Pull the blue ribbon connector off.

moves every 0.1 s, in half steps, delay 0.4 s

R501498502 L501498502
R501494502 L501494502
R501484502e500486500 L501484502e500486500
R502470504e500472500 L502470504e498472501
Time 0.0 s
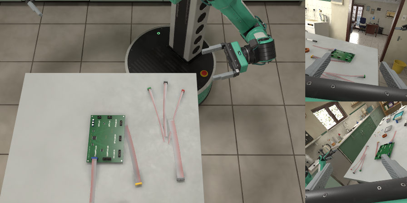C562 R405746487563507422428543446110e405810583 L549763428403507476476504597110e616819512

R502458504e500460500 L502458504e500460500
R502448504e497454497 L502448504e504454494
R501444502e494450496 L501444502e507452490
R501452502e497456499 L501452502e503456497
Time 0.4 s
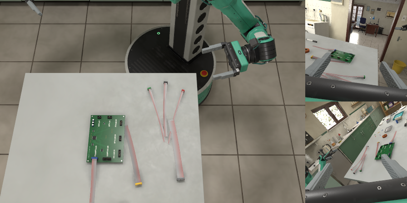C562 R405743487563507422428543446110e405807583 L549760428403507476476503597110e617816511

R501460502e502460499 L501460502e500460500
R499458503e502460499 L499458503e498458501
R501456502e500458500 L499456503e500458500
R501458502e500458500 L501456502e499458498
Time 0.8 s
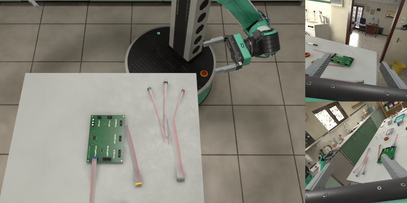C562 R405732487563507422428543446110e404797583 L549750428403507476476504597110e617807510

R502456504e500458500 L501454502e501458497
R502456504e500458500 L501456502e500458500
R502456504e500458500 L502458504e500458500
R501458502e500458500 L502458504e500458500
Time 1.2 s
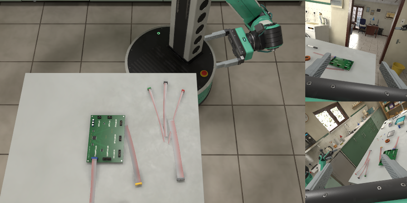C562 R405724487563507422428543446110e404789583 L549741428403507476476503597110e617798510

R501460502e502460499 L501460502e498460501
R501468502e505464502 L501468502e494462505
R501482502e506478504 L501482502e492476508
hold
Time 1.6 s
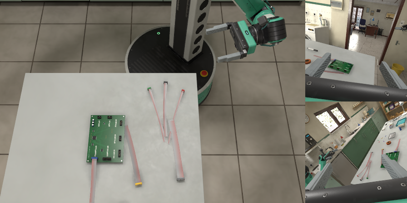C562 R405715487563507422428543446110e404780583 L549732428403507476476503597110e617789510

R500498504
hold
L502496504
L502496504
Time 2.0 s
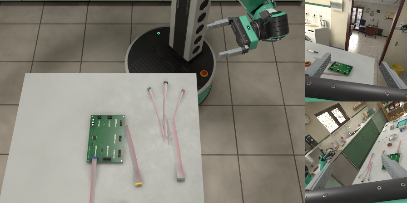C562 R405711487563507422428543446110e405775583 L549728428403507476476503597110e616784512

Le518486505
Le542464516
Le559448524
Le561442523
Le558438522
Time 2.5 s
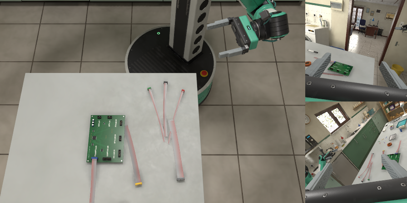C562 R405711487563507422428543446110e405775584 L549728428403507476476503597110e618783512

R501498502 Le555436519
Le551436517
Le547436512
Le544434511
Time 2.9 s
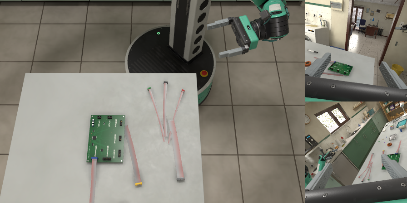C562 R405711487563507422428543446110e405775584 L549728428403507476476503597110e630772517

L497500499499498503461e529454507
L485506491501494506500e498504496
L467516480501488513500e464558488
L444530463503482521500e446580482
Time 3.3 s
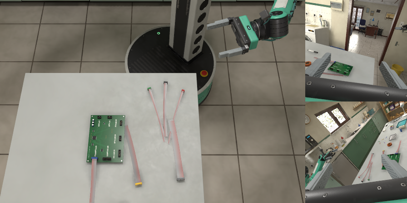C562 R405711487563507422428543446110e405775583 L549728428403507476476503597110e640758520

L430542450504476524500
L424552446504474524500
L422556447504474520500
L423558449505474515500
